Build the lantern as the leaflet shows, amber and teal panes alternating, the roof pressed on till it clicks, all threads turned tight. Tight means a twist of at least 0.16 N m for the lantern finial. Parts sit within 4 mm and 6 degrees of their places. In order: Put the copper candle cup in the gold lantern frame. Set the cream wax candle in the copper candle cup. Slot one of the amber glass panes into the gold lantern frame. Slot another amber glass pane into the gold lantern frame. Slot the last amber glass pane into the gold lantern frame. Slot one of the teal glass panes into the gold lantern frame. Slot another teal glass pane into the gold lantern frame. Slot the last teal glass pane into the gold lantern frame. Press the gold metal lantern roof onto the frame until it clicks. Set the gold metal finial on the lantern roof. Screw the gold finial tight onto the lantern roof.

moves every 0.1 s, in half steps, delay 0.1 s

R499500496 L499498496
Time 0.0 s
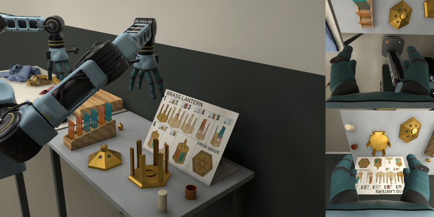C520 R487585518500600500435500576112t519434631i519566631m481566631r481434631e465545446 L398587558500600500566500424112t519566631i519434631m481434631r481566631e322534547

B504502495
B513507481
L502500499 B525512462
B536517447
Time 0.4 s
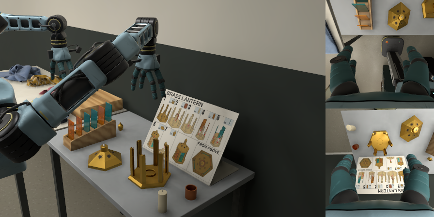C520 R490585516500600500437500578112t519434631i519566631m481566631r481434631e466545446 L402586559500600500563500422112t519566631i519434631m481434631r481566631e325534550

B542519438
B543520437
B539518443
B530514455
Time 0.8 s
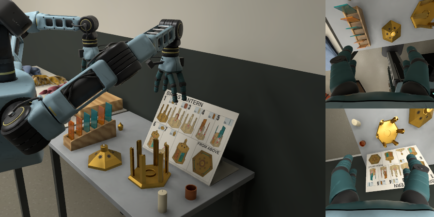C520 R511586513500600499452500588112t519434631i519566631m481566631r481434631e473545446 L432588570499600499549500413112t519566631i519434631m481434631r481566631e351534571

B518508473
hold
hold
hold
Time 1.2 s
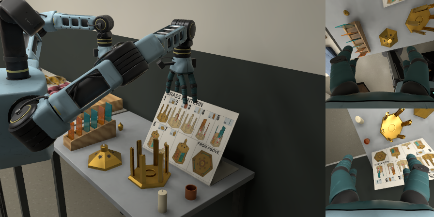C520 R518585508500600500458500591112t519434631i519566631m481566631r481434631e477544444 L442587570500600500543500409112t519566631i519434631m481434631r481566631e366534580

hold
hold
hold
hold
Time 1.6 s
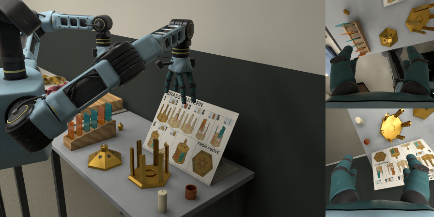C520 R518585508500600500457500591112t519434631i519566631m481566631r481434631e476545445 L442587571500600500543500410112t519566631i519434631m481434631r481566631e366534580

hold
R497508492500496500500t500504500i500496500m500496500r500504500
R500522489500490500500t500512500i500488500m500488500r500512500
R508550480500480500500t500512500
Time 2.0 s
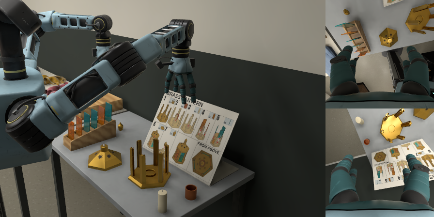C520 R517586508500600500457500590110t519437631i519564631m481564631r481436631e477545445 L442587570500600500543500410112t519566631i519434631m481434631r481566631e366534580

R512574473500468500500t500511500i500489500m500489500r500511500
R516602461500456500500t500511500i500489500m500489500r500510500
R518624454500446500500t500511500i500489500m500489500r500511500
R520638448500440500500t500511500i500490500m500489500r500511500
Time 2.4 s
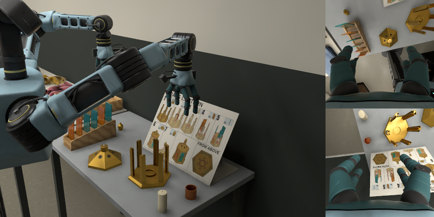C520 R520598504500600499441501581080t519453631i519549632m481549632r481450632e480548439 L442587571500600500543500410112t519566631i519434631m481434631r481566631e366534580

R521646446502436499500t500511500i500490500m500490500r500510500
R521650446502434499500t500511500i500489500m500489500r500511500
R521648446502434499500t500510500i500489500m500489500r500511500
R520642448500438500500t500505499i500490499m500491499r500510499
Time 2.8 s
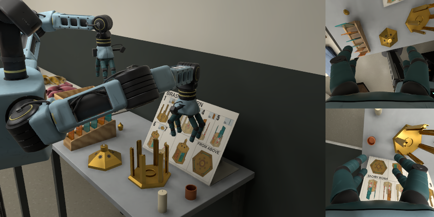C520 R524624495500600500414500552051t519468632i519535632m481535632r481465632e487559429 L442587571500600500543500410112t519566631i519434631m481434631r481566631e366534580

R519634451500442500500t500503499i500495499r500505499
R515614459500450500500t500503499i500496499m500496499r500504499
R511594464500458500500t500510499i500488498m500488498r500512498e509542488
R508568474502470499500t500503500i500495500m500495500r500505500e506530494
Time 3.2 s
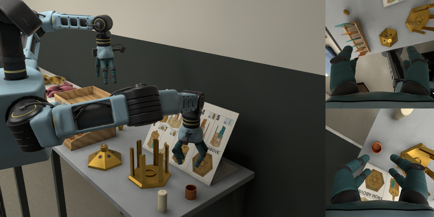C520 R527642489500600500404500527041t519472630i519529631m481529631r481471631e489566425 L442587570500600500543500410112t519566631i519434631m481434631r481566631e366534580

R504546482501480497500t500497501i500502501m500502501r500498501
R503528490i500505501r500495501
R500516494
R499508498m500502500
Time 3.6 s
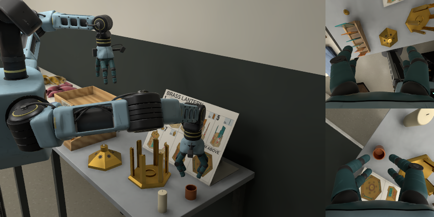C520 R528650486500600500401500516040t519471631i519528631m481528631r481472631e490570424 L442587570500600500543500410112t519566631i519434631m481434631r481566631e366534580

R497504499500500500500
hold
hold
hold
hold
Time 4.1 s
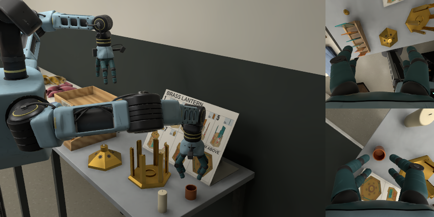C520 R528651486500600500401500516041t519471631i519529631m481529631r481471631e490571424 L442587570500600500543500410112t519566631i519434631m481434631r481566631e366534580

hold
hold
R497498497
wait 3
R499498498
hold
R499500498
R499508498
R499520498
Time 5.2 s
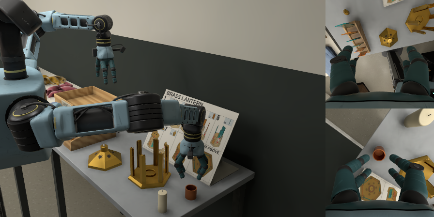C520 R528651486500600500401500516041t519471631i519529631m481529631r481471631e490571424 L442587570500600500543500410112t519566631i519434631m481434631r481566631e366534580

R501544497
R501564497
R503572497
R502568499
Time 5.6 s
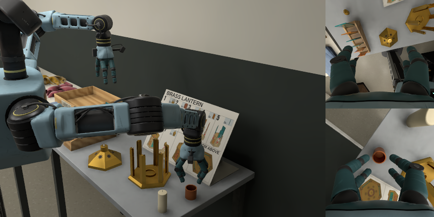C520 R528657486500600500401500516041t519471631i519529631m481529631r481471631e490574425 L442587570500600500543500410112t519566631i519434631m481434631r481566631e366534580

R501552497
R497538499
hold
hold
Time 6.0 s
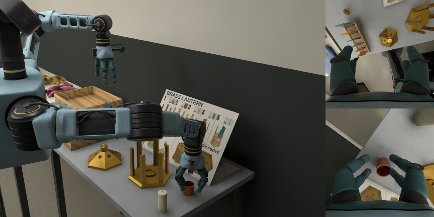C520 R529664486500600501401500516041t519471631i519529631m481528630r481471631e490578427 L441587570500600500543500410112t519566631i519434631m481434631r481566631e366534580

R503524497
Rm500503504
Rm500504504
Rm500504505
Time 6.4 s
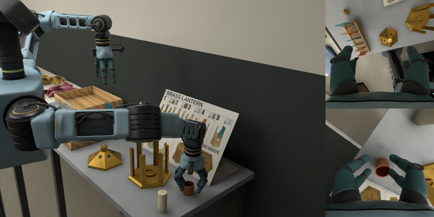C520 R528665486499600502401499515041t519471631i519529631m481527628r481471631e490579427 L441587570500600500543500410112t519566631i519434631m481434631r481566631e366534580

R502518495
R502508495m500505505
R503494497
R502476499m500506504
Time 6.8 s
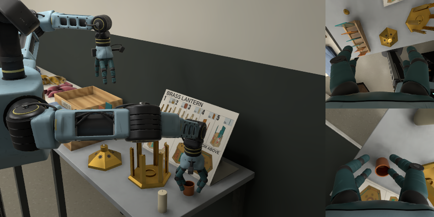C520 R529664486499600502401499516041t519471631i519529631m481528631r481471631e490579427 L442587571500600500543500410112t519566631i519434631m481434631r481566631e366534580

R496466508
R491462522
R487470530m500499499
R488482532m500497498
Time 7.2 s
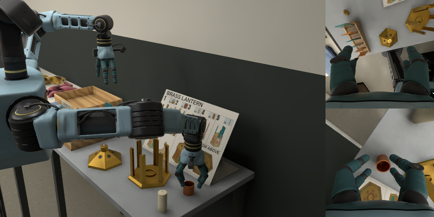C520 R529660488500600501401500516041t519471631i519529631m481533634r481471631e490576427 L442587570500600500543500410112t519566631i519434631m481434631r481566631e366534580

R491494524
Rm500498498
hold
hold
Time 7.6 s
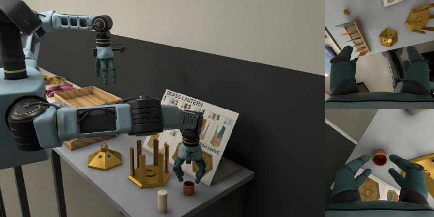C520 R527659492500600500401500516041t519471631i519529631m481529631r481471631e490576431 L442587571500600500543500410112t519566631i519434631m481434631r481566631e366534580

hold
R499508498
R499520498
R500536500
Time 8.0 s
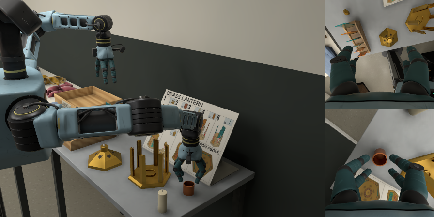C520 R527660492500600500401500516041t519471631i519529631m481529631r481471631e490577431 L442587570500600500543500410112t519566631i519434631m481434631r481566631e366534580

R498544501
R497542499
R497532499
R499520496
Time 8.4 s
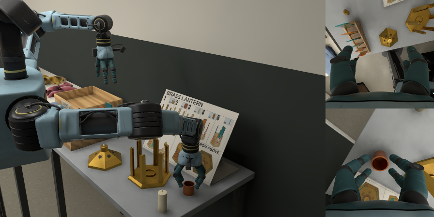C520 R527666492500600500401500516041t519471631i519529631m481529631r481471631e490580433 L442587571500600500543500410112t519566631i519434631m481434631r481566631e366534580

hold
hold
R497500499
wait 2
Rt500505500i500495500m500495500r500505500
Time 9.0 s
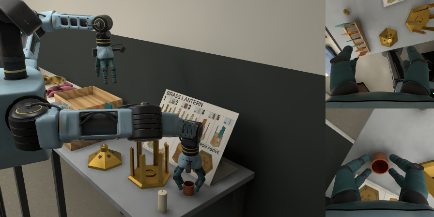C520 R527668492500600500401500516041t519471631i519529631m481529631r481471631e490581433 L442587571500600500543500410112t519566631i519434631m481434631r481566631e366534580

hold
Rt500506500i500495500m500495500r500505500
Rt500506500i500495500m500495500r500505500
Rt500506500i500495500m500495500r500505500
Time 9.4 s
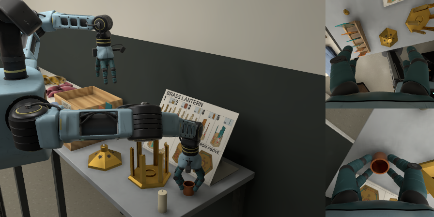C520 R527668492500600500401500516029t519478631i519523631m481524631r481477631e490581433 L442587571500600500543500410112t519566631i519434631m481434631r481566631e366534580

Rt500506500i500495500m500495500r500505500
Rt500501500i500499500m500495500r500505500
R499498498t500502499i500498499m500498499r500501499
R499488498t500507497i500490497m500491497r500508497
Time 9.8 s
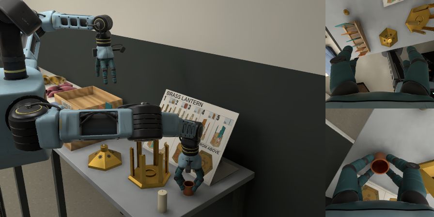C520 R527668492500600500401500516026t519480632i519522631m481521631r481480631e490581433 L442587570500600500543500410112t519566631i519434631m481434631r481566631e366534580

R499474498t500511496i500484495m500486495r500514495
R497446499
R497418497e500454487
R497384497i500485495m500486495e499440484
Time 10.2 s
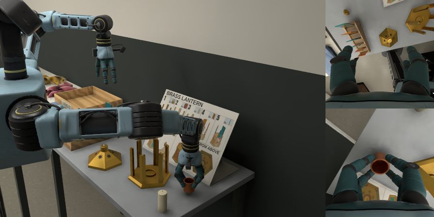C520 R527663492501600500401500516021t519482631i519520631m481519631r481482630e490579432 L442587571500600500543500410112t519566631i519434631m481434631r481566631e366534580

R494360500t499510497i500483494m500484494r500514495e494430483
R486350507t499512496i500482493m500483493r500516494e491430486
R470354517501498502500i500481492m500482493r500517493e487430494
R450376532499492503500e485440505
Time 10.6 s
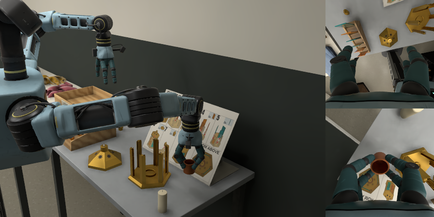C520 R526642493501600501401501516020t519482631i519519631m481519630r481482630e489568428 L442587570500600500543500410112t519566631i519434631m481434631r481566631e366534580

R429402546498482501500
R404438565498472501500
R387466577500466500500
R378490583501464502500
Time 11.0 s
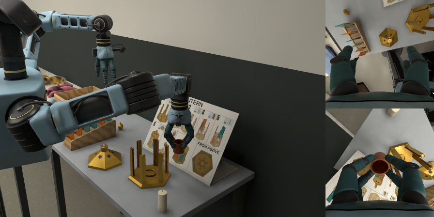C520 R515627501501600500400501506020t519482631i519519631m481518630r481482630e487559429 L442587570500600500543500410112t519566631i519434631m481434631r481566631e366534580

R380506580501466502500
R393512569501472502500
R412514556500478500500
R436510541500484500500
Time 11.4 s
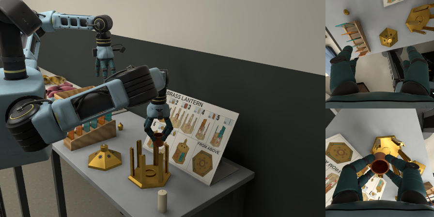C520 R497628513501600500401501488020t519482631i519519631m481518630r481482630e485558438 L442587571500600500543500410112t519566631i519434631m481434631r481566631e366534580

R457506528501488502500
R475506513
R489506504
hold
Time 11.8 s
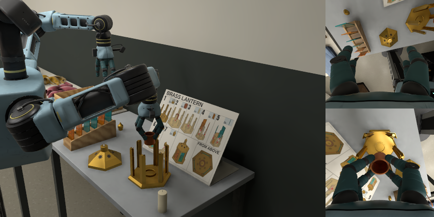C520 R490629518500600500402500482020t519482631i519519631m481518630r481482630e484558443 L442587571500600500543500410112t519566631i519434631m481434631r481566631e366534580

R497504499
hold
R499500496
hold
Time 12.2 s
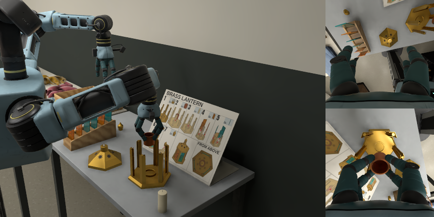C520 R490630518500600500402500482020t519482631i519519631m481518630r481482630e484559443 L442587571500600500543500410112t519566631i519434631m481434631r481566631e366534580

hold
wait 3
R500504500499500498500
R501514502
R500532500
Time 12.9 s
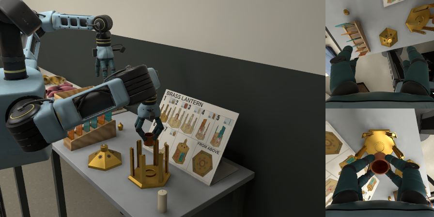C520 R490630518500600500402500482020t519482631i519519631m481518630r481482630e484559443 L442587571500600500543500410112t519566631i519434631m481434631r481566631e366534580

R500550500
R499572498
R499590498
R499602496
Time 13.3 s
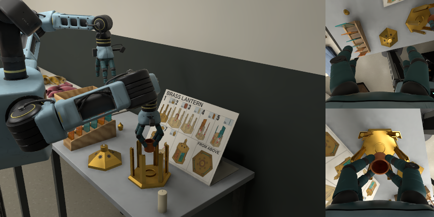C520 R490641518500600499402500482020t519482631i519519631m481518630r481482630e484564445 L442587571500600500543500410112t519566631i519434631m481434631r481566631e366534580

R499604496
R499594496
R499578498
R499558498
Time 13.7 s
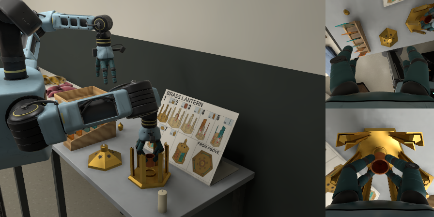C520 R490655518500600499402500482020t519482631i519519631m481518630r481482630e485570448 L442587571500600500543500410112t519566631i519434631m481434631r481566631e366534580

R497542497
R499528496
R499518496
R499512498
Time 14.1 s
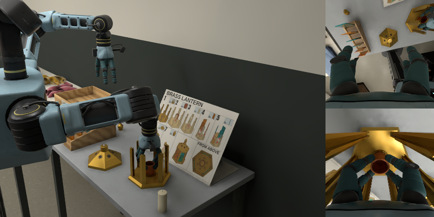C520 R490663518500600499402500482020t519482631i519519631m481518630r481482630e485575449 L442587571500600500543500410112t519566631i519434631m481434631r481566631e366534580

R499508498
Re497498510
hold
hold
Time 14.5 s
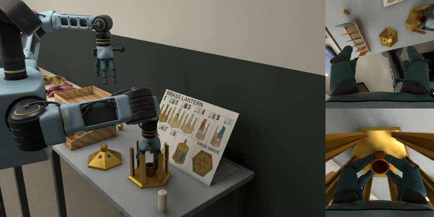C520 R490664518500600500402500482020t519482631i519519631m481518630r481482630e485575450 L442587571500600500543500410112t519566631i519434631m481434631r481566631e366534580

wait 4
R499500496
hold
hold
R499500496t499509497i501486495m501486495r501513495
R499500496500502500500t500503499i500495499m500495499r500504499
Rt500499500i500501500m500501500r500499500
Rt500497500i500503500m500503500r500497500
